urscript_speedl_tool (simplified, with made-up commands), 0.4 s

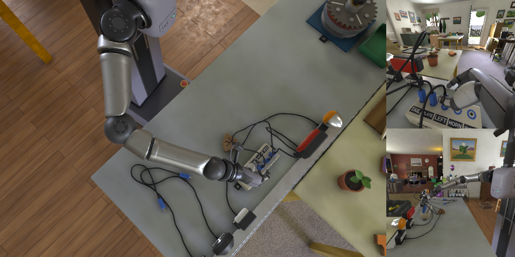R 247 989 140, 59 65 48, 65 -4 -76, 13, tips 14 21 104, 13 57 105, 5 37 58, -8 34 52. Base. Camera 1937, 1 96 27, 100 -1 0

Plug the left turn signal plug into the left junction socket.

speedl(in_tool([-0.001, -0.004, 0.000, 0.00, 0.00, 0.00]), a=5)
rq_move(231)
set_thumb([-0.003, 0.011, 0.000])
set_index([0.000, -0.012, 0.000])
set_middle([0.001, -0.001, 0.005])
set_ring([0.000, 0.000, 0.003])
set_base([0.000, 0.000, 0.000])
